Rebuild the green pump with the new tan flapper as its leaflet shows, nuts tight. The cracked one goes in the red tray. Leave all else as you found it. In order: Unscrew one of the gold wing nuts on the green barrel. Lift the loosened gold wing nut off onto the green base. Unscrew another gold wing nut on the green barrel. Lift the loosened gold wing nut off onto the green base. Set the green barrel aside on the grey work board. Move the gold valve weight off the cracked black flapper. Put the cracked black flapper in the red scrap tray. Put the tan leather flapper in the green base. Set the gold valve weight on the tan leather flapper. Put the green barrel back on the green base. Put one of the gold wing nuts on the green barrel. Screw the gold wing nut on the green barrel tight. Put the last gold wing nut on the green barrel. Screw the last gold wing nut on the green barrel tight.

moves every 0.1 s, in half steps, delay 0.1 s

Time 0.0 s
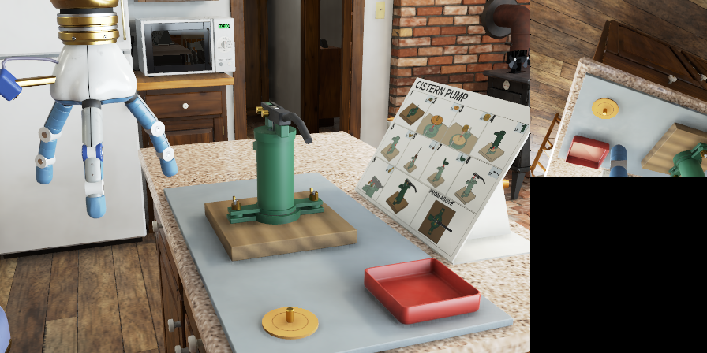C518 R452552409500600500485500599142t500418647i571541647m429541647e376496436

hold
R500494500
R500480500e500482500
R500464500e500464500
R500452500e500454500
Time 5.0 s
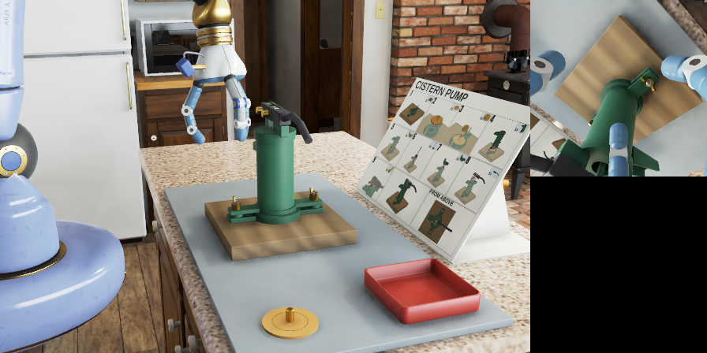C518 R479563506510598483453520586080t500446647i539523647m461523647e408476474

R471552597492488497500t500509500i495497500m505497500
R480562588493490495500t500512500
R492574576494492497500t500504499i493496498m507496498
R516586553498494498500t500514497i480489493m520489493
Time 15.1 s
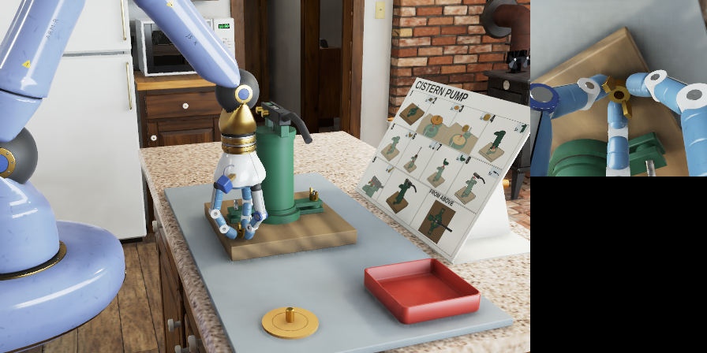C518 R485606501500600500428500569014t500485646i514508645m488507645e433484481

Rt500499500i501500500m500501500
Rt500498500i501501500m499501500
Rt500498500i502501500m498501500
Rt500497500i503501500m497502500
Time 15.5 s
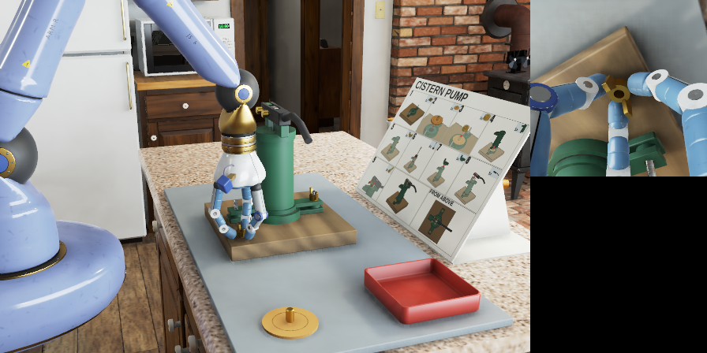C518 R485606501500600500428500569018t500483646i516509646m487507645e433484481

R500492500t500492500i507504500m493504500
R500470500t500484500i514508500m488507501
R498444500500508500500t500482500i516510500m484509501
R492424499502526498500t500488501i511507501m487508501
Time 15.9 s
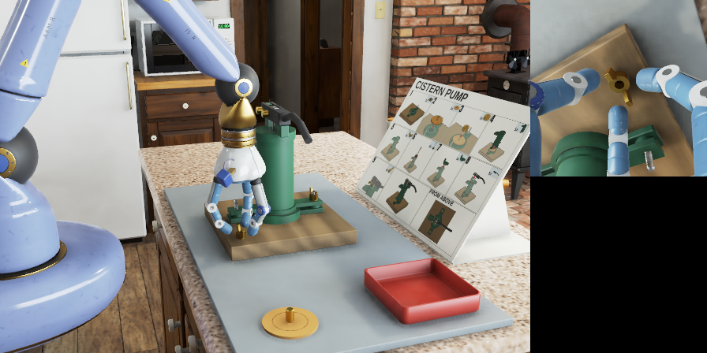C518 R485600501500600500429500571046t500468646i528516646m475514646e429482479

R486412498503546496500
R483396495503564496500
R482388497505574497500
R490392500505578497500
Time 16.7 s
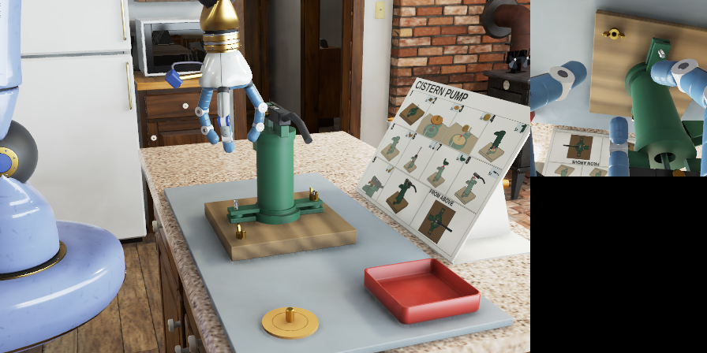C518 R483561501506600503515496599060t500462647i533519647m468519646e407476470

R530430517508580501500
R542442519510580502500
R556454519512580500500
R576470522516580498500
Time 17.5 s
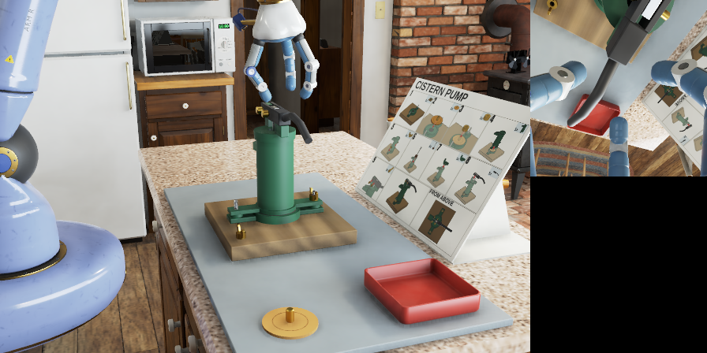C518 R512544512514598512597484516060t500462647i533519647m468519646e426481479

R597526529518578503500
R579548526515578510500
R559572523513576520500
R539594522512572526500
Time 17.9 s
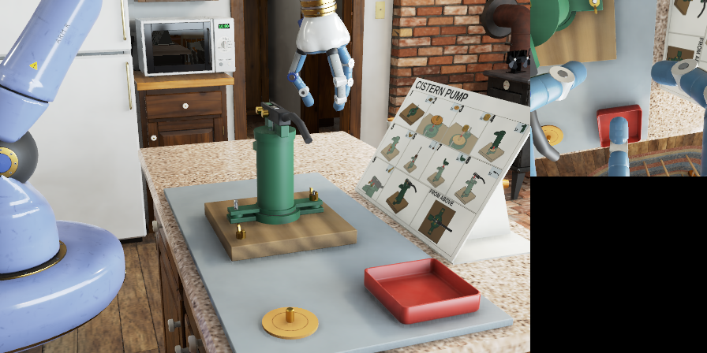C518 R527551517513598514594492466060t500462647i533519647m468519646e439488485

R522610518514568530500
R496622512513560532500
R477624505514550530500
R464616500514540526500
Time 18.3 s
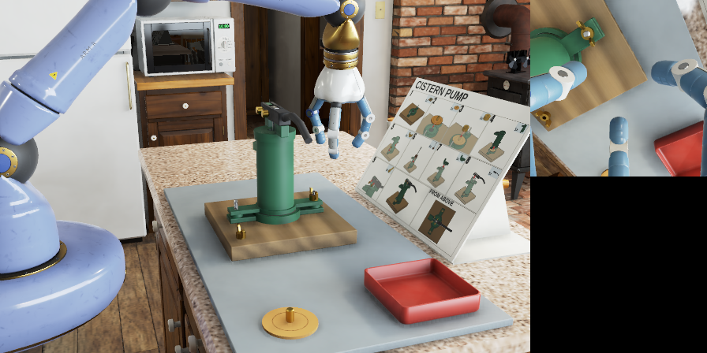C518 R529578520496598521564518425060t500462647i533519647m468519646e453501490

R460600500513530522500
R468578499512522516500e510510502
R478554499509514509500
R488524498503506505500
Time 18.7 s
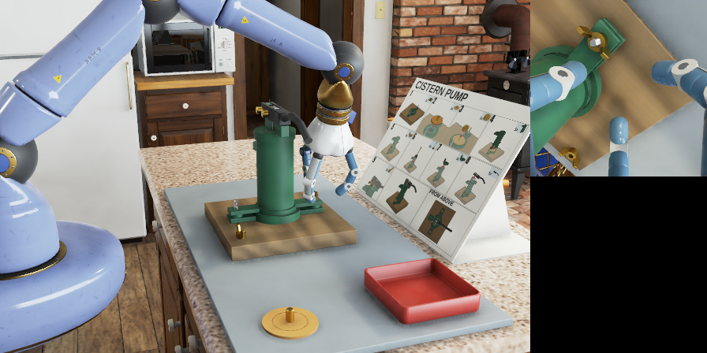C518 R522595521488595530546532417060t500462647i533519647m468519646e455503490

hold
R500500500
R500500500500500500500
R500506498
R507522495
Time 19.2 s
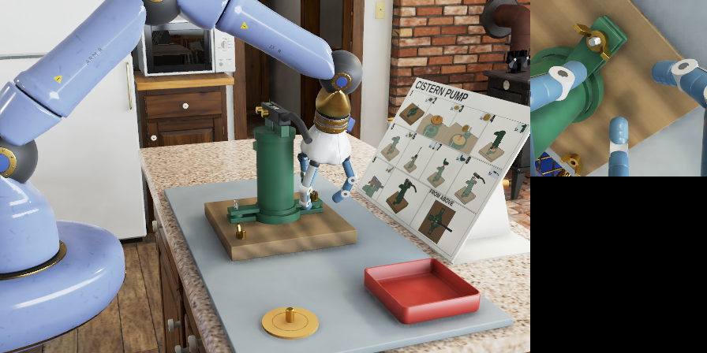C518 R521596520488595530545532417060t500462647i533519647m468519646e456503490

R517534493
R533524495
R544508505
R540500528
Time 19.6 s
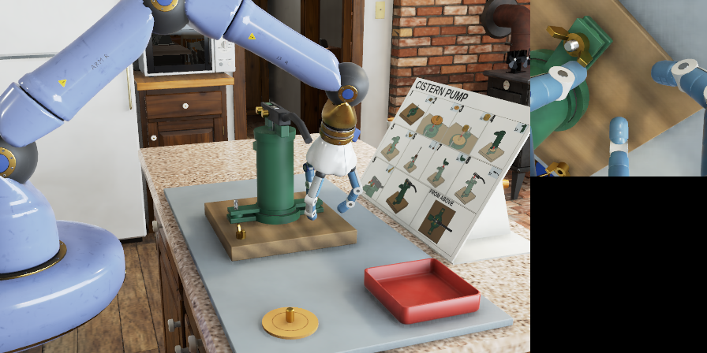C518 R525601519487594530545533417060t500462647i533519647m468519646e459507490

R525500548
R494498552t500499500
R468498538t500497500
R454498511
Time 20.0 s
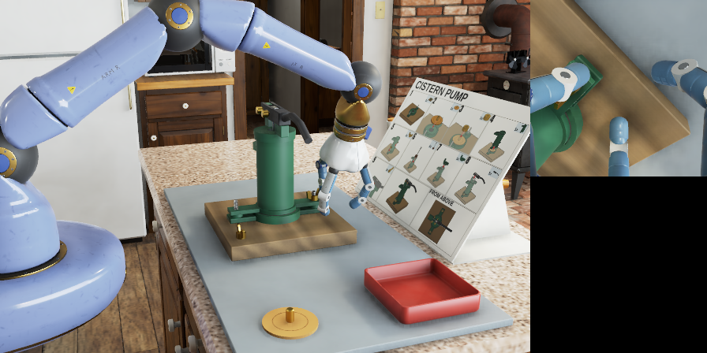C518 R528601528487595530545532417057t500466646i533519647m468519646e461511493

R452498484t500495500
R462498460t500495501
R482498447500500500500
R514498450
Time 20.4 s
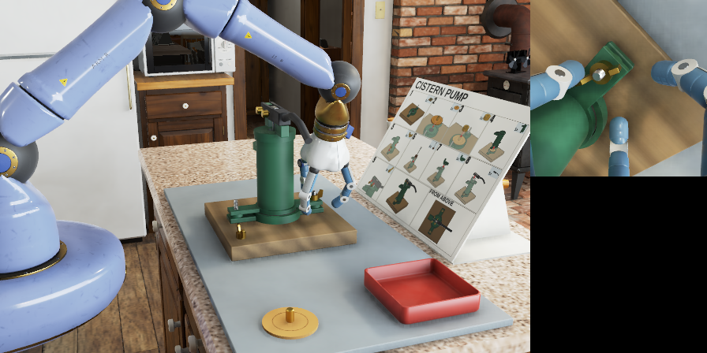C518 R521601525488595530545532417062t500459647i533519647m468519646e457505492

R537498469t500503499
R549500499t500505499
R544500527t500505499
R527500547t500505499
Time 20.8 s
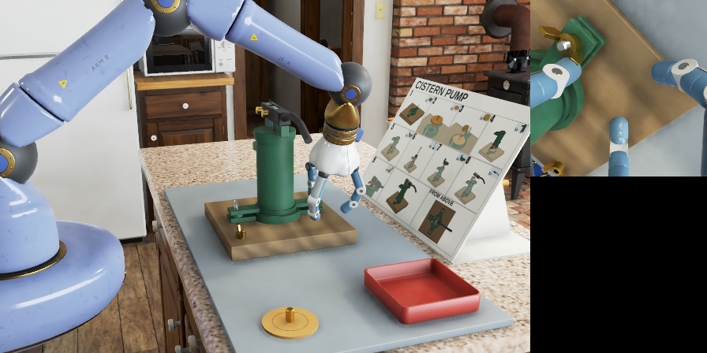C518 R527600520488595530545532417061t500460647i533519647m468519646e462510490

R506500556t500502500
R477500543
R456498522t500497501
R449498490t500495501
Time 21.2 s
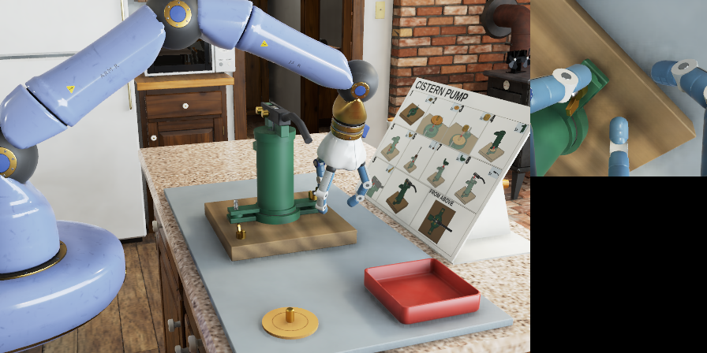C518 R528600528488595530545532417057t500467645i533519647m468519646e462512493

R457498465t500494501
R478498448
R504498446
R530498464t500502500
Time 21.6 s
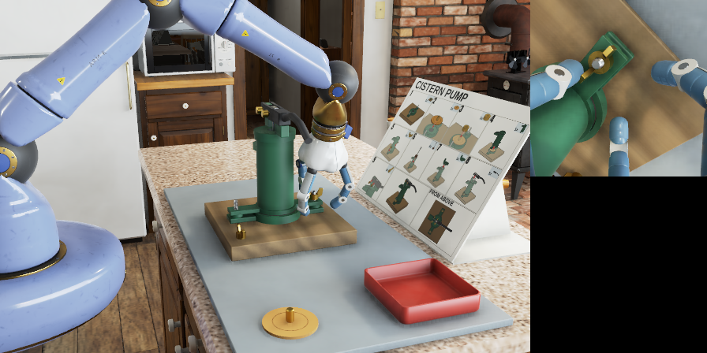C518 R521600522488595531545532417062t500458647i533519647m468519646e457504489

R546500491t500503500
R547500521t500504500
R534500542t500505500
R510500554
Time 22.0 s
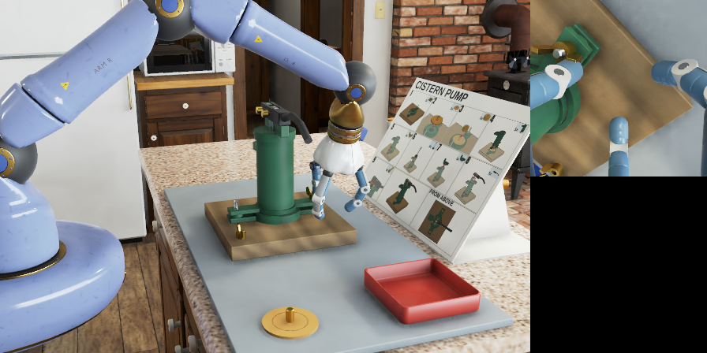C518 R529600521488595530545532417060t500462647i533519647m468519646e462512490

R484500550
R461498528
R449498500t500496500
R454498469t500495500
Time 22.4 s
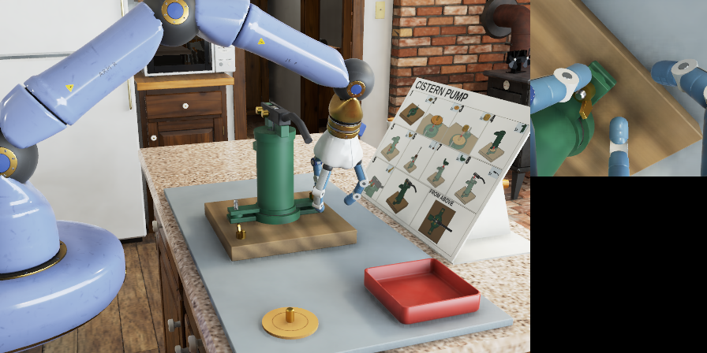C518 R525600529488595530545532417057t500466646i533519647m468519646e458508493

R469498451t500495500
R498498445t500498500
R525498457
R543500484t500503499
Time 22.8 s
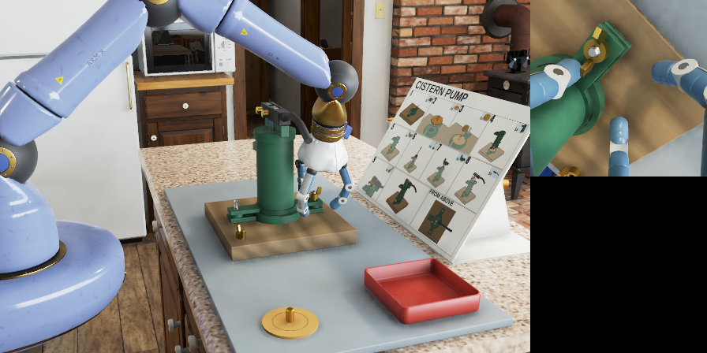C518 R521600520488595531545532417063t500458647i533519647m468519646e458505489

R549500512t500504499
R539500538t500505499
R520500554t500504500
R490500553
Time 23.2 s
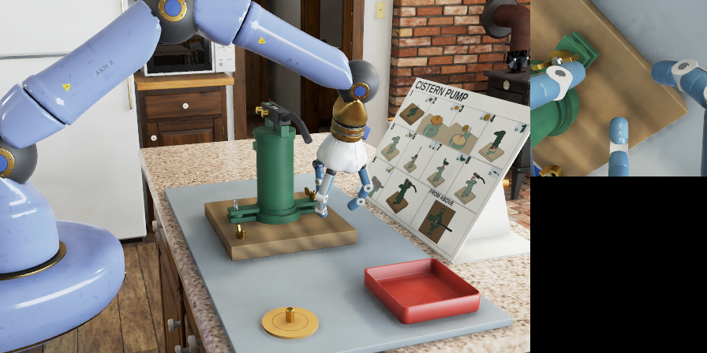C518 R530600523488595530545532417059t500464646i533519647m468519646e463512491

R466498535
R452498507t500496501
R453498479t500495501
R467498454t500495501
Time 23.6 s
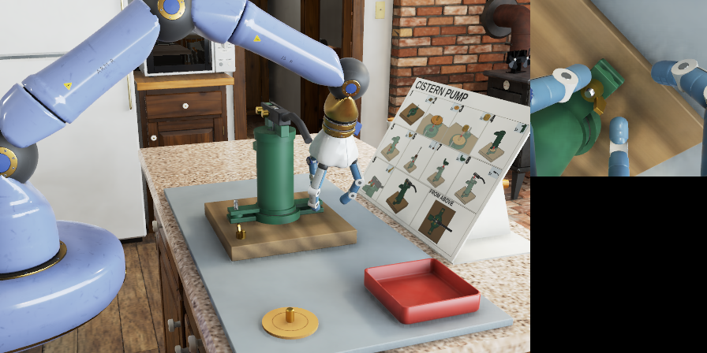C518 R523600528488595530545532417058t500465646i533519647m468519646e457506492

R488498446t500497501
R519500458
R534500477t500502500
R526500490t500504499
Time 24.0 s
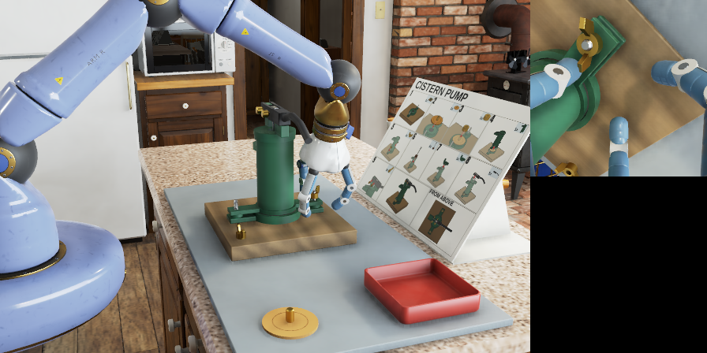C518 R523599519488595530545532417063t500458648i533519647m468519646e459506489

Rt500505499
R502498500t500505499
Rt500501500
R495500505498496500500t500504500i496498500m503498500
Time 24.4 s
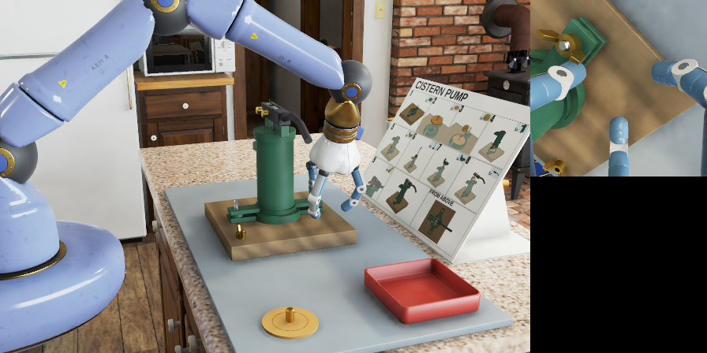C518 R525599519488595530545532417060t500462647i533519647m468519646e459507488

R481498517490480496500t500509500i492495500m508495500
R469496534484466496500t500512500i489494500m510494500
R472494548483462493500t500512500i489494500m510494500
R484494554483462493500t500512500i489494500m510494500
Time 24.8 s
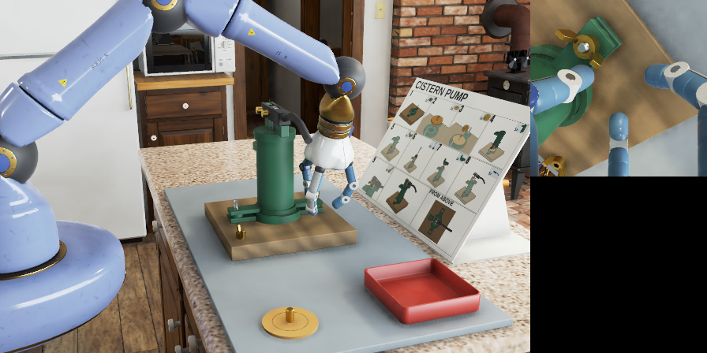C518 R521599523486597521559525423040t500473647i524514647m476514647e456506494

R497496548483460495500t500513500i489494500m510494500
R506498537484464496500t500506500i491494500m510494500
R507500521490480496500t500505500i500499500m505497500
Rt500503499i499496499m501500500
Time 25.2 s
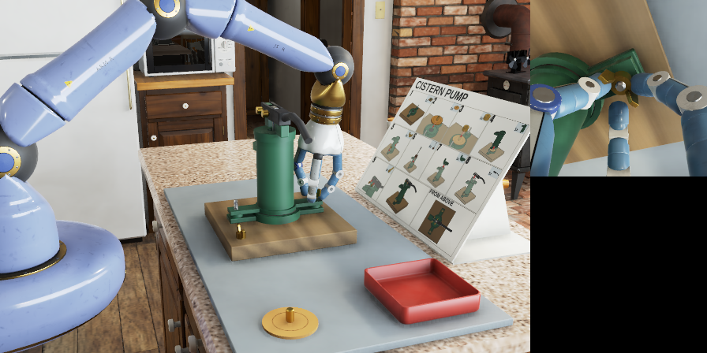C518 R520598532487599506578515439016t500484647i514510648m487507647e457510501

Rt500506497i494495496m503498497
Rt500506497i490494495m507496496
Ri491495496m505497497
Rt500506497i491495496m506497497
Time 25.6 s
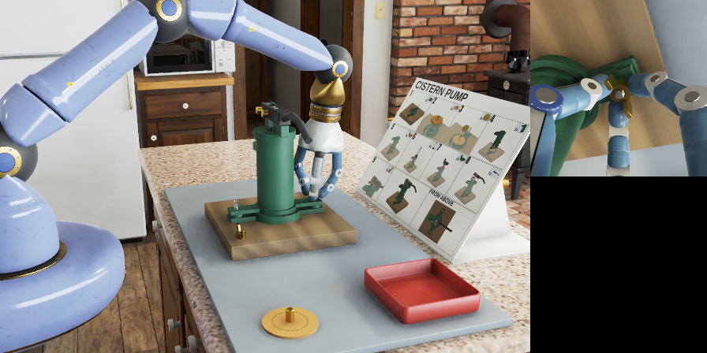C518 R520599532487599506579514440014t500486647i514509647m488507646e456510501

hold
R500498500i491494495
R500490500t500506497m507497497
R500480498
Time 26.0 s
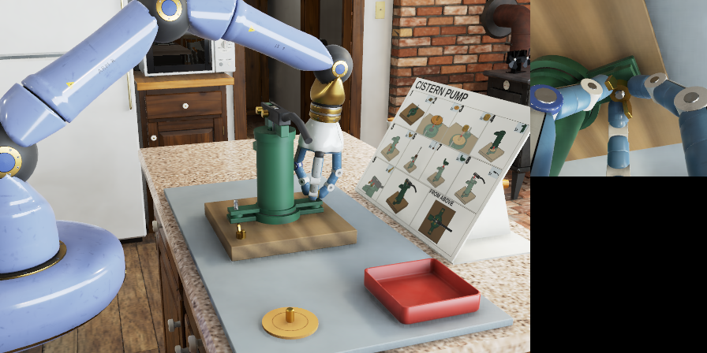C518 R520598532487599506579514440013t500486646i513510647m488507646e456510501

R498474498t500507497
R501474492i490493495m507496496
R511480469497504495500
R521488445496510489500
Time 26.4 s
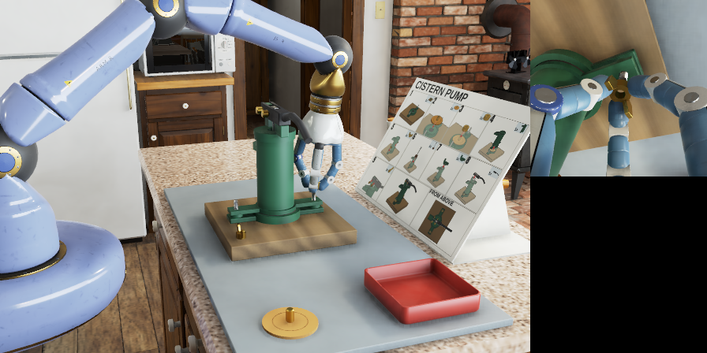C518 R521593531488599506579513440013t500486646i513510647m488507646e455508500

R527500427494514487500i490493494
R528512425492514487500t500508496m507496496
R523528443492510489500i489493494m508496496
R514538464495506491500t500509496m509496496e501504506
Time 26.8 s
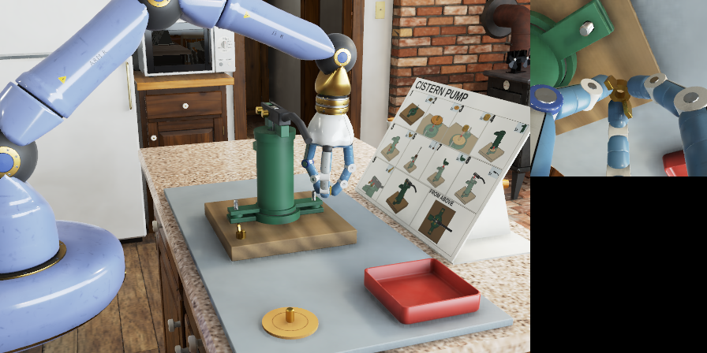C518 R527594516497600502573503432013t500486646i512510647m488506646e454505496

R507542483i489492494
R503540494
R500534500
R498524500
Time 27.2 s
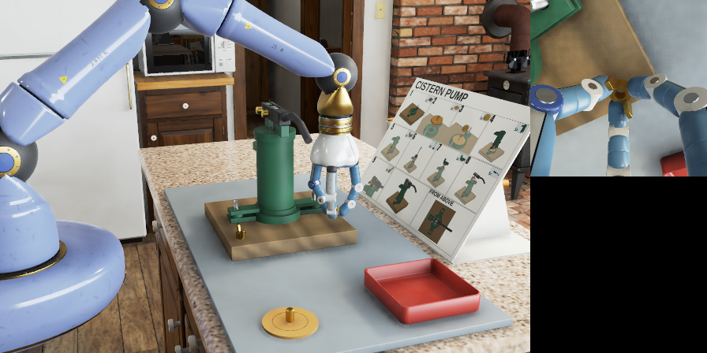C518 R528603513499600500572501431013t500487646i512510647m488507646e456508498

hold
R500502500
hold
hold
Rt500505498i493495496m506497497
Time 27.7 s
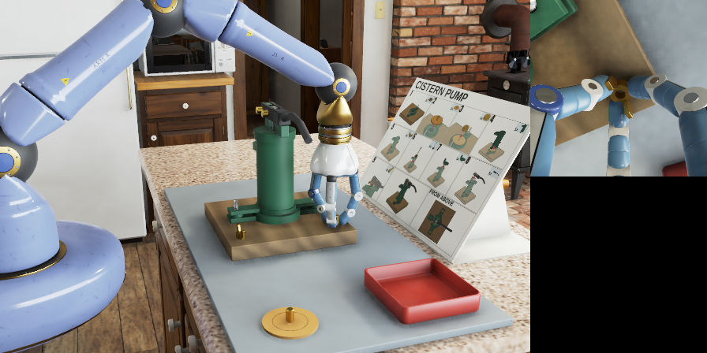C518 R528606513500600500572500431013t500487646i512510647m488507646e456508498

R500498500500502500500t500501499i498499499m501499499
Rt500499500i501500500m499500500
R500500500500500500500t500499500i501501500m499501500
Rt500498500i501501500m499501500
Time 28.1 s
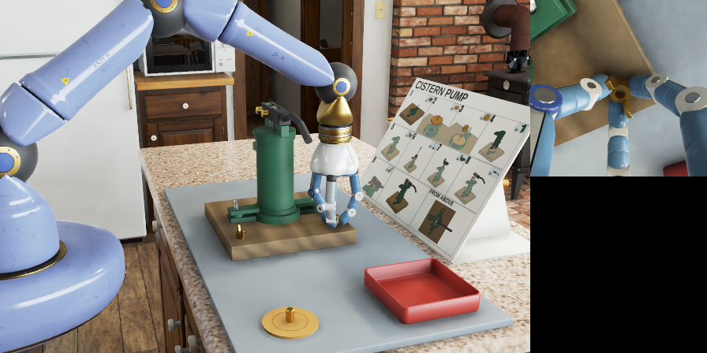C518 R528605513500600500572500430016t500485647i514511647m487507646e456508498

R500496500t500498500i502501500m498502500
R500474500t500493500i506503500m494504500
R500448500t500488500i511504500m489506501
R506426501t500484500i514506500m486508501
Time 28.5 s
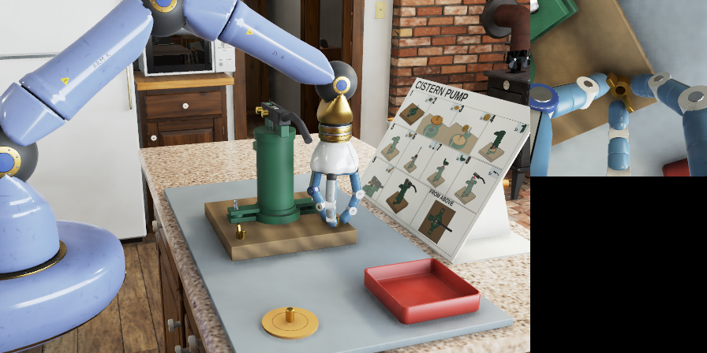C518 R528602513500600500572500430025t500480647i517513647m483510646e455506497

R514412502t500483500i516507500m484509500
R517398505500500498500t500483500i516508500m484510500
R517386509501500496500t500483500i516508500m483510500
R510378516501500492500t500482500i516509500m484509500
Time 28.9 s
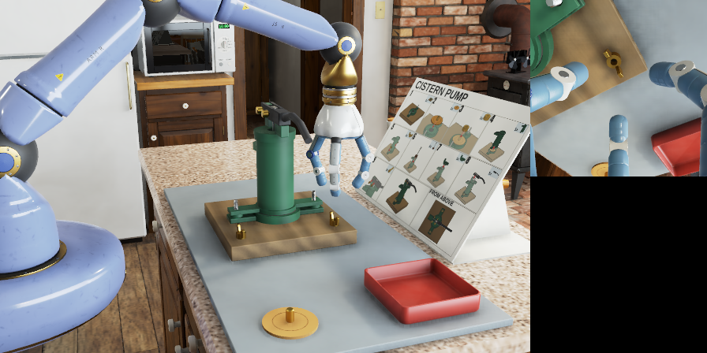C518 R531582514501600501572500431067t500458647i536521647m464521647e452502495

R501378520502500488500t500482500i516509500m484509500
R494378525504500484500
R486382526504500484500
R467406527i502501499
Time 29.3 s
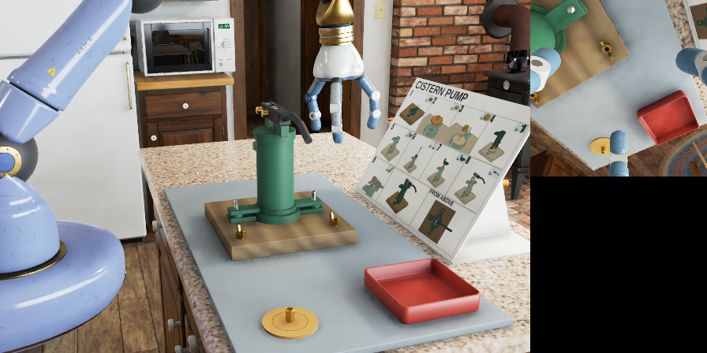C518 R531556519511599503572494430107t500438647i553531647m447531647e445496494

R445434528
R429462527499498506500
R419484524498498510500
R416498521496498514500
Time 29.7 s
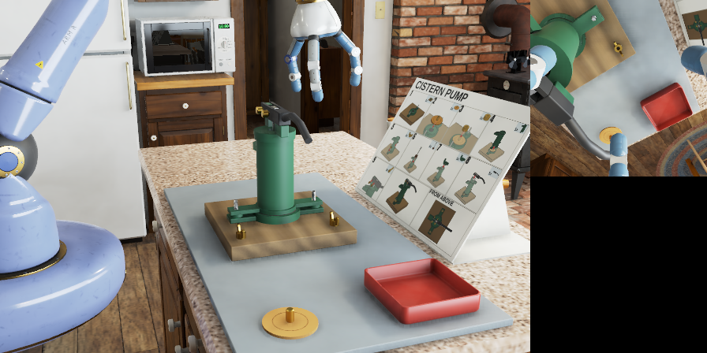C518 R519544524511599503572494431109t500438647i554531647m446531647e435489493

R416504519496498514500
R434518510496494514500
R455528501496490514500
R478522499
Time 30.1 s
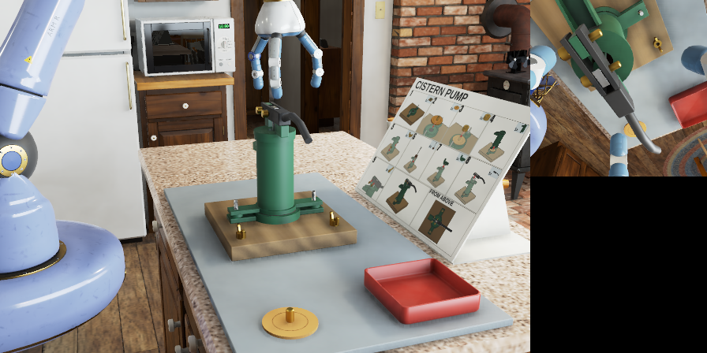C518 R503546527503600501575498434109t500438647i554531647m446531647e428485492

R492508499
hold
hold
hold
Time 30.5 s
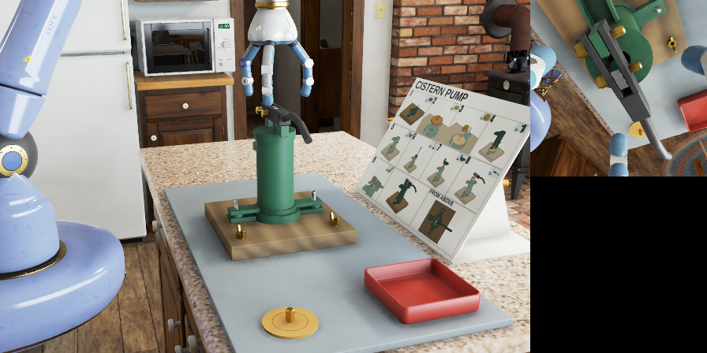C518 R501548527500600500576500435109t500438647i554531647m446531647e428485492

hold
R500522500500498500500t500507500i495497500m503498500
R500544498500496500500
R500556498500494500500t500505500i495497500m503498500
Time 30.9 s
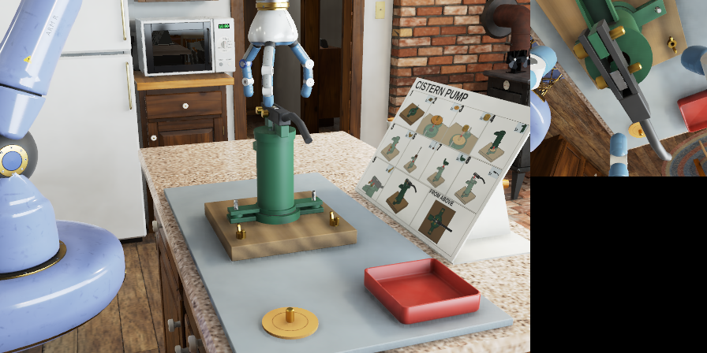C518 R501551527500600500577500436103t500441647i552530646m447530647e428485492

R500558498t500501500i495497500m504498500
R500558500500496500500i495497500
R500556500500496500500t500501500i495497500m504498500
R498550498500494500500t500503500i495497500m504498500
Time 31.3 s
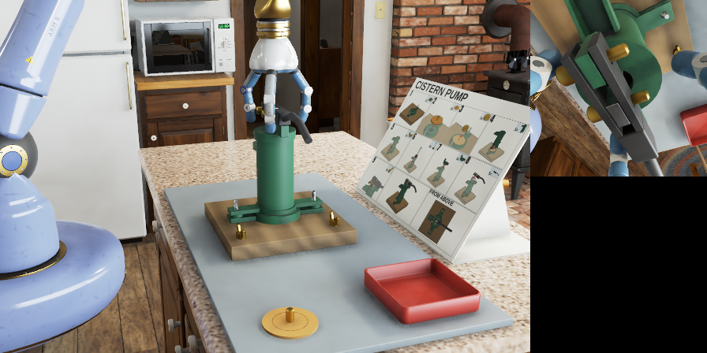C518 R501562527500600500579500438095t500444647i546527646m451528647e429486493

R498542498t500503500i496497500m504498500
R500526500t500503500i496497500m504498500
Rt500503500i496498500m504498500
Rt500504500i496498500m504498500
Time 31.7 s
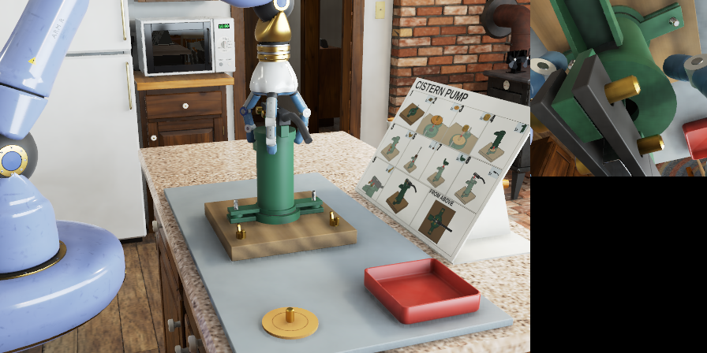C518 R501571527500600500580500440085t500447647i541523646m456526647e430487494

Rt500504500i496498500m504497500
Rt500505500i496498500m504497500
Rt500505500i496498500m504497500
Rt500505500i500501500m504498500
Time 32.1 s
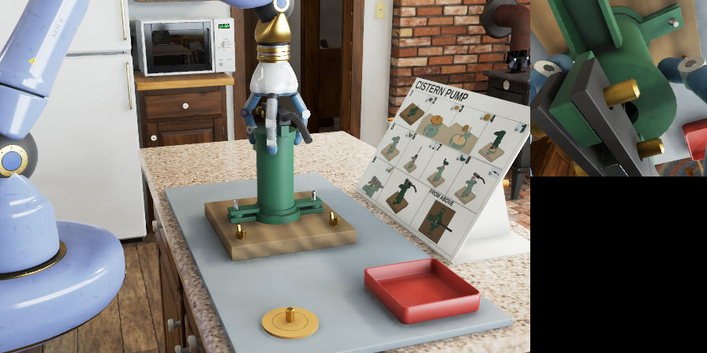C518 R501571527500600500580500440075t500453647i537521647m460523647e430487494

Rt500505500i500501500m505498500
Rt500505500m505498500
Rt500505500m501500500
Rt500507498i490494498m509495498
Rt500520494i474484491m526485490
Rt500532488i460477480m540477479
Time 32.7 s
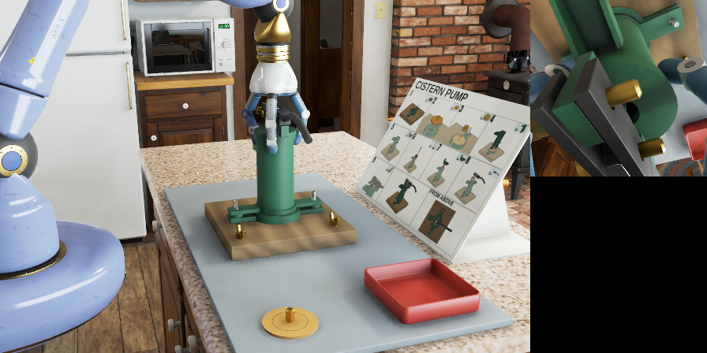C518 R501571527500600500580500440066t500459646i536521646m465520647e430487494

Rt500535486i458476477m542476476
Rt500534486
R500496498
R500488498
R500478498
